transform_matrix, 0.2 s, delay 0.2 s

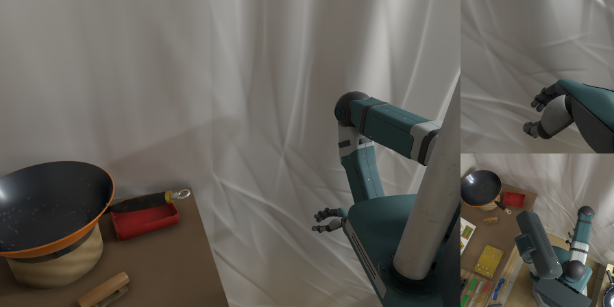R 392 144 691, 43 71 -56, 87 -49 5, 33, tips 15 22 125, 24 69 125, 7 71 125. Base. Camera -425 505 1468, 85 -8 -52, -9 -100 1
matrix: 0.240 0.871 0.429 0.392 0.504 -0.489 0.712 0.144 0.830 0.045 -0.556 0.691; gripper: 0.033; thumb: 0.015 0.022 0.125; index: 0.024 0.069 0.125; middle: 0.007 0.071 0.125
base: 0.000 0.000 0.000

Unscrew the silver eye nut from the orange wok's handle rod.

matrix: 0.339 0.903 0.262 0.379 0.234 -0.351 0.907 0.258 0.911 -0.246 -0.331 0.742; gripper: 0.032; thumb: 0.015 0.023 0.125; index: 0.024 0.071 0.125; middle: 0.007 0.070 0.125
